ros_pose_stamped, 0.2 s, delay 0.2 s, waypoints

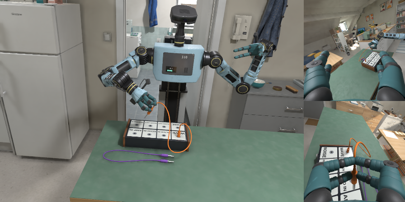R 573 -124 1051, 32 79 -52, 94 -20 27, 0, tips 19 -4 107, 19 6 107, -19 11 108, -19 -11 108. L 312 347 1291, 72 -69 -7, -68 -67 -29, 112, tips 19 66 131, 19 -66 131, -19 -66 131, -19 66 131. Base. Camera 1549 -122 1534, -91 -2 -41, -4 100 5
right_pose: {position: {x: 0.5726, y: -0.1240, z: 1.0510}, orientation: {x: -0.637, y: -0.597, z: -0.443, w: 0.204}}
right_gripper: {position: 0.0000}
right_thumb: {thumb_x: 0.0186, thumb_y: -0.0045, thumb_z: 0.1070}
right_index: {index_x: 0.0186, index_y: 0.0057, index_z: 0.1072}
right_middle: {middle_x: -0.0186, middle_y: 0.0109, middle_z: 0.1079}
right_ring: {ring_x: -0.0186, ring_y: -0.0114, ring_z: 0.1078}
left_pose: {position: {x: 0.3121, y: 0.3470, z: 1.2914}, orientation: {x: 0.630, y: -0.372, z: 0.663, w: 0.159}}
left_gripper: {position: 0.1117}
left_thumb: {thumb_x: 0.0186, thumb_y: 0.0661, thumb_z: 0.1310}
left_index: {index_x: 0.0186, index_y: -0.0662, index_z: 0.1310}
left_middle: {middle_x: -0.0186, middle_y: -0.0662, middle_z: 0.1310}
left_ring: {ring_x: -0.0186, ring_y: 0.0662, ring_z: 0.1310}
base: {forward: 0.0000, left: 0.0000, turn_left: 0.000}

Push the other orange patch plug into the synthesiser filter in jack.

right_pose: {position: {x: 0.5871, y: -0.0864, z: 1.0559}, orientation: {x: -0.619, y: -0.493, z: -0.523, w: 0.318}}
right_thumb: {thumb_x: 0.0186, thumb_y: 0.0057, thumb_z: 0.0981}
right_index: {index_x: 0.0186, index_y: -0.0102, index_z: 0.0922}
right_middle: {middle_x: -0.0186, middle_y: -0.0066, middle_z: 0.0931}
right_ring: {ring_x: -0.0186, ring_y: 0.0059, ring_z: 0.0931}
left_pose: {position: {x: 0.3124, y: 0.3462, z: 1.2915}, orientation: {x: 0.630, y: -0.372, z: 0.663, w: 0.159}}
base: {forward: 0.0000, left: 0.0000, turn_left: -0.001}
